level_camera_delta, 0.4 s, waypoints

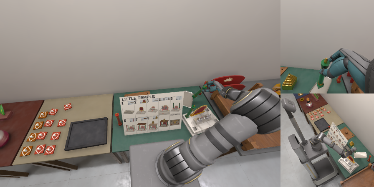R 397 528 467, -56 76 33, 24 -24 94, 6, tips 14 25 105, 14 49 106, 6 37 53. Base. Camera 789, 0 78 63, 100 0 0

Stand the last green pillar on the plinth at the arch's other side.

R600550470502527490494t501512497i501488495m500500500 B500500500
